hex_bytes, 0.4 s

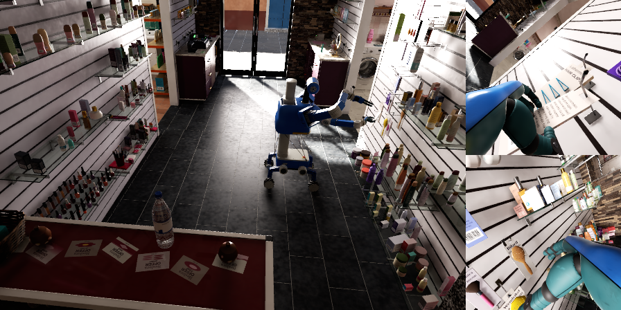R 1257 1046 2594, 90 37 23, 25 0 -97, 96, tips 15 -12 123, 21 105 124, 4 106 125. L 1521 1350 2872, 98 -8 -19, -19 -2 -98, 28, tips 17 -18 107, 17 -76 108, 6 -45 63. Base. Camera 2113, 1 53 85, 100 -1 0

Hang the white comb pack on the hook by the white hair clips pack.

8008008008008008000008008008008008008008008008008008008008008008009BE7F68A48687ED75386E80080D81B800800800
